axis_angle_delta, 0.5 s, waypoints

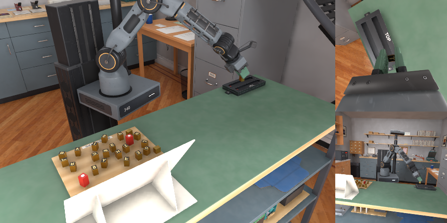R 552 333 963, 33 53 -78, 85 -52 0, 19. Base. Camera 975 -764 1442, -53 67 -51, 79 61 -2

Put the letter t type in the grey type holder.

position: 2.3 13.0 -1.3; rotation: 0.02 0.00 1.00 13.5; gripper: 0.0
base: 0.0 0.0 0.0
